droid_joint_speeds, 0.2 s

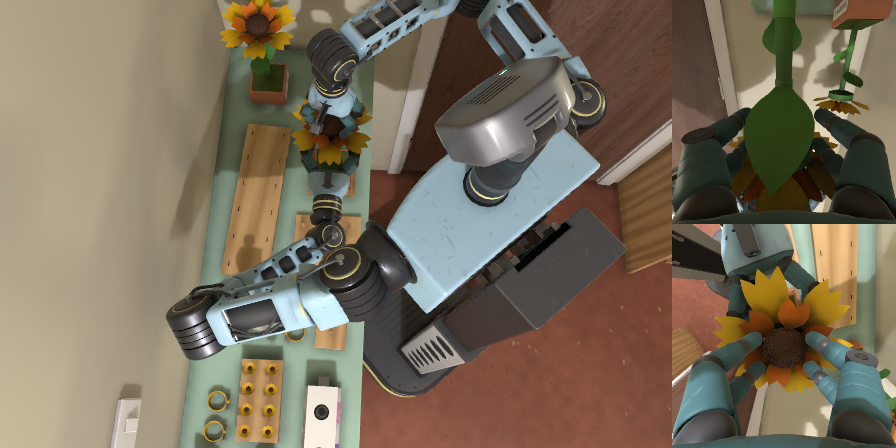R joints 98 13 -87 101 -82 93 -122, 376 36 285, 0 0 -100, 86 51 0, 44, tips 19 -30 131, 19 30 131, -19 30 131, -19 -30 131. L joints 55 62 -115 136 -74 -51 28, 370 43 216, 74 -67 0, 67 74 0, 62, tips 19 39 131, 19 -39 131, -19 -40 131, -19 40 131. Torso joints 758. Base. Camera -39 364 1284, 23 -19 -95, -63 -78 0

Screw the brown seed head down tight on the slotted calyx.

[-0.10, 0.00, 0.06, 0.00, -0.09, 0.05, -1.89, 0.61, 0.000, 0.000, 0.000, 0.000, 0.000, 0.000, 0.000, 0.000, 0.000, 0.000, 0.000, 0.000, 0.00, 0.00, 0.00, 0.00, 0.00, 0.00, 0.00, 0.44, 0.000, 0.000, 0.000, 0.000, 0.000, 0.000, 0.000, 0.000, 0.000, 0.000, -0.001, 0.005, 0.000, 0.000, 0.000, 0.00]
